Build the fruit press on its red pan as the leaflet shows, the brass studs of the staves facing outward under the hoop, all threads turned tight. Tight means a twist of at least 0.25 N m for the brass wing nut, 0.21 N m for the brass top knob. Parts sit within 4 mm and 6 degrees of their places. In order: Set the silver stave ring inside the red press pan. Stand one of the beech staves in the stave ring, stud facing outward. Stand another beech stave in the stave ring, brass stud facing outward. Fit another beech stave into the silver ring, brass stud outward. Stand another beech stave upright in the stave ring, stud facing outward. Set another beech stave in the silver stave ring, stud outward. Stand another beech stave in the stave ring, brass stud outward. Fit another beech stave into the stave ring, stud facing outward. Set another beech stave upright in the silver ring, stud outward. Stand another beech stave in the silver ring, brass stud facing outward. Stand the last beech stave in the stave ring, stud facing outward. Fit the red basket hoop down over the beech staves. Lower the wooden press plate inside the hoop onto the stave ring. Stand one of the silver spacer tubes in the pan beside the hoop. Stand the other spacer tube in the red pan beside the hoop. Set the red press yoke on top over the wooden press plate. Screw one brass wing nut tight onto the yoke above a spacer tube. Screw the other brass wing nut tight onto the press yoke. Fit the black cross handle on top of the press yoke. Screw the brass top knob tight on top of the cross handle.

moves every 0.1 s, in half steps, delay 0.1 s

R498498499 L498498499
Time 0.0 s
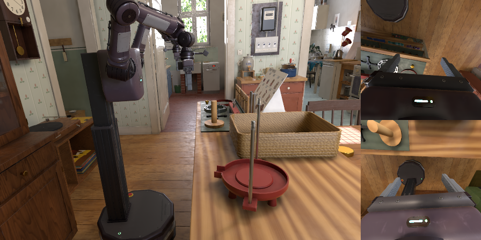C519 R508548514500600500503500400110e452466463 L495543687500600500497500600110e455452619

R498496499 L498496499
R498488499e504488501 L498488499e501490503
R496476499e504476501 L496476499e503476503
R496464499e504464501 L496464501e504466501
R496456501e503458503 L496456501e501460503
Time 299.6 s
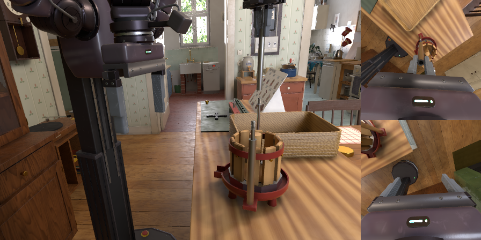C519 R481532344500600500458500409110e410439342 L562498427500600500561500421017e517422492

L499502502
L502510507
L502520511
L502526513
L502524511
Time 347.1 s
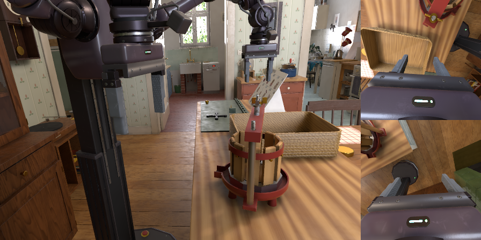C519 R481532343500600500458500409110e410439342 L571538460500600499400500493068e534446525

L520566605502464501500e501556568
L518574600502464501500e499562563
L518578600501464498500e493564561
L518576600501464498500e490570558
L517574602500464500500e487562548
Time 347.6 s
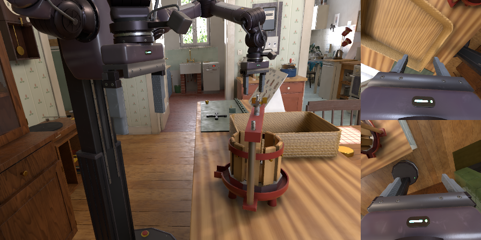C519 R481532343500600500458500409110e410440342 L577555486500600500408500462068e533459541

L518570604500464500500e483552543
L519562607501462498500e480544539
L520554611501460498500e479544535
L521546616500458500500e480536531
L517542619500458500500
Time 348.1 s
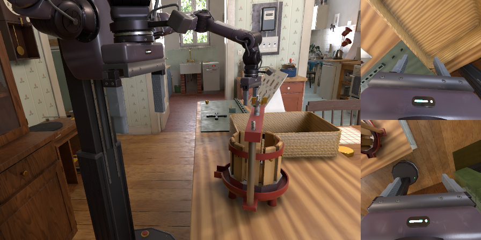C519 R481532344500600500458500409110e410439342 L583574516500600500428500431068e527473554

L515538618501458498500
L511536619501460498500
L505534618500462500500
L496534619500464500500
L488534619501466498500
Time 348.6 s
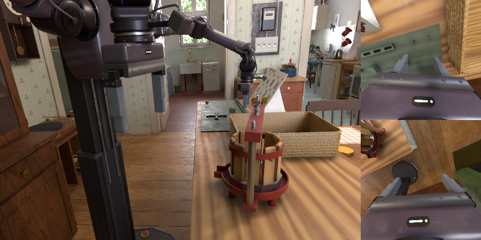C519 R481532344500600500458500409110e410439342 L587587553499600499464499407068e522480560

L481530614501472498500
L474524603501480498500
L474516580502488501500
L479508554502496501500
L486502527
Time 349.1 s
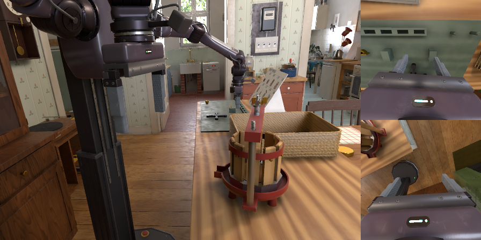C519 R481532344500600500458500409110e410439342 L583594579500600500483499401068e520484562

L492498510
hold
hold
hold
hold
L497498497
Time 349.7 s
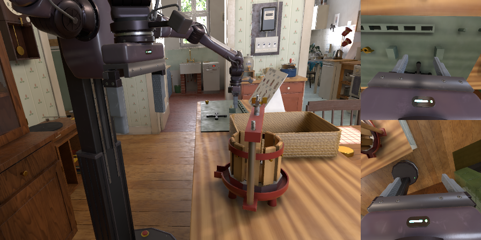C519 R481532344500600500458500409110e410439342 L581594583500600500483500402068e520484562

L496496494
L496496494
hold
hold
hold
B498504501
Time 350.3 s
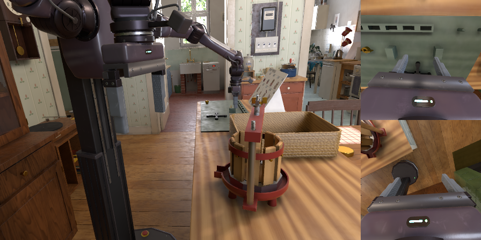C519 R481532344500600500458500409110e410439342 L581594582500600500483500402068e519484563

B495513501
B492525501
B488536501
B485544502
B483548502
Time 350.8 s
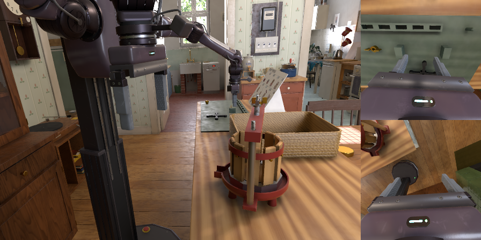C519 R482533352500600500458500409110e411439352 L582593591500600501483501401068e520484573

B483550502
B483548502
B485544501
B487537501
B490528501
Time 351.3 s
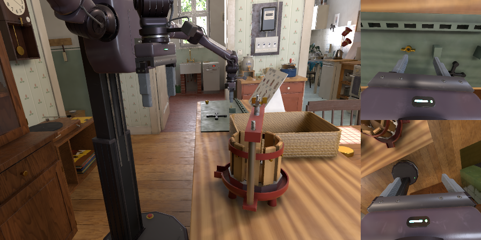C519 R487532384500600499459499409110e415439380 L584595623500600500484500401068e522484602

B494517501
hold
hold
hold
hold
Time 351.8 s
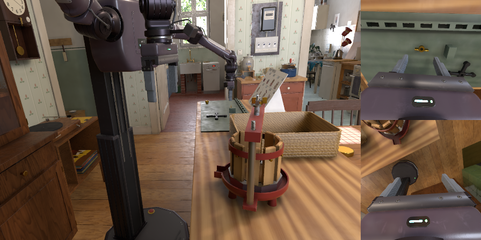C519 R488532392500600500459500409110e416439389 L584594631500600500484500401068e523484611

hold
hold
hold
hold
hold
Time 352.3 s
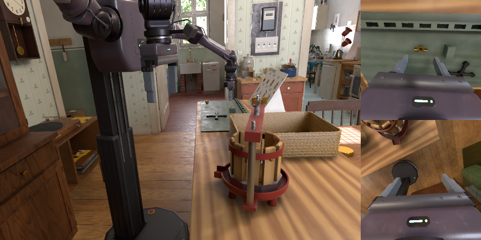C519 R487532392500600500459500409110e416439389 L584594632500600500484500401068e523484611

hold
L501512498
L504532499
L506552500
L504560499
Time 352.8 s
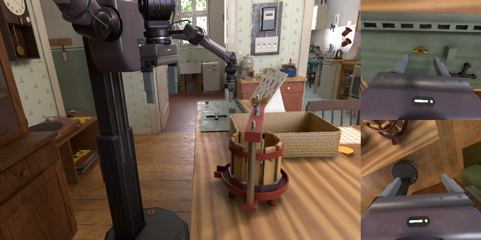C519 R487532391500600500459500409110e416439389 L585598631500600500484500401068e525487609

L501552498
L498538499
L496518499
hold
hold
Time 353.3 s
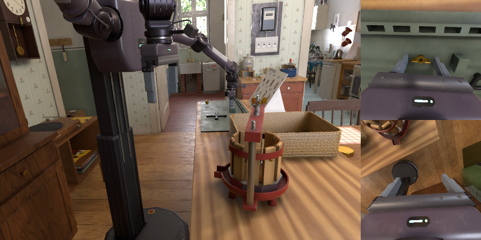C519 R488532392500600500459500409110e416439389 L586611631499600500484500401068e529496602

hold
hold
hold
hold
L498496499
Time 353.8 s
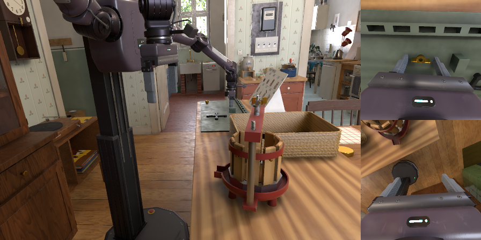C519 R488532392500600500459500409110e416439389 L586610631500600500484500401068e529496602

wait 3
L496498499500500500460
L496498499500500500460
L498498499500500500460
hold
L497496497500500500460
L497496497500500500460
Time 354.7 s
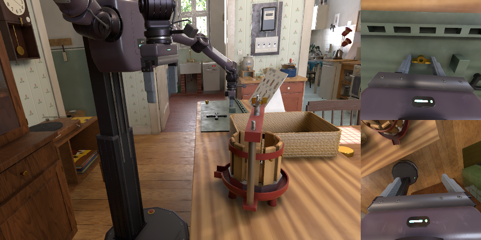C519 R487532392500600500459500409110e416439389 L586610631499600500484500401047e529497601

L496496499501500498490
L496498499501500498490
L496488499500500500490
L498474495
L504456482500498500500
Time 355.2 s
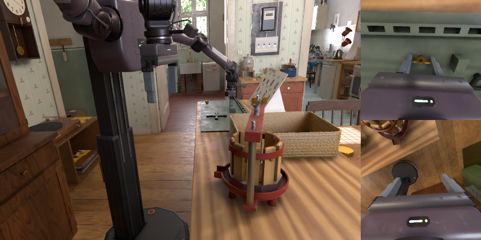C519 R487532392500600500459500409110e416439389 L586610631500600500484500401047e529496602

L510442461500494500500
L514430437500490500500
L517422415500488500500
L515426399500486500500
L506436388499484502500
